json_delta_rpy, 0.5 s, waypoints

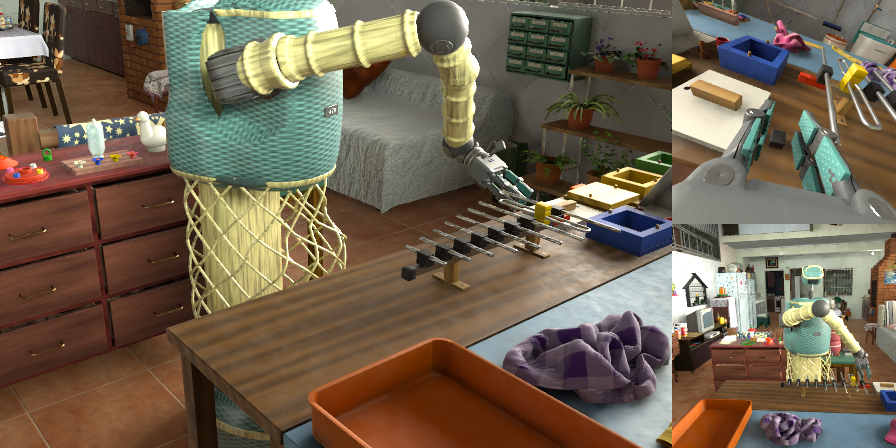R 671 172 68, 87 -22 -43, -25 -97 -1, 35. Base. Camera 1285 -1587 706, -52 77 -37, 83 56 0

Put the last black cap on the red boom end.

{"arm": {"position": {"x": 18.5, "y": -6.1, "z": -33.2}, "rotation": {"roll": 0.0, "pitch": 0.0, "yaw": 2.2}, "grip": 0.39}}
